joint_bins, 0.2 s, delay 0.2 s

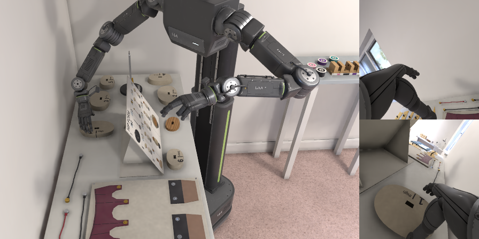R joints 27 48 -66 51 131 -42 -86, 413 -334 46, -17 15 -97, 67 75 0, 81, tips 13 -27 93, 18 105 94, 4 106 95, -10 107 91, -25 102 74. L joints -20 65 11 133 39 -28 41, 471 260 442, 50 -35 -79, -81 14 -57, 81, tips 13 10 103, 20 -89 104, 5 -89 105, -8 -33 56, -18 -33 50. Torso joints 902. Base. Camera 1152 876 1124, -60 -52 -60, -68 74 4

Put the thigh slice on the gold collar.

128 124 130 121 129 126 124 255 128 128 128 128 128 128 128 128 128 128 128 128 128 128 128 128 128 128 128 128 128 128 255 128 128 128 128 128 128 128 128 128 128 128 128 128 128 128 128 128 128 128
